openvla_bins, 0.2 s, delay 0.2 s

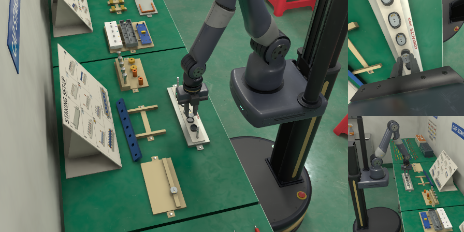R 64 -13 1515, -1 70 71, 97 -17 18, 20. Base. Camera 1925, 0 -71 -71

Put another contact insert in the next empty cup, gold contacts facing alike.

128 129 129 128 128 128 1 128 128 128
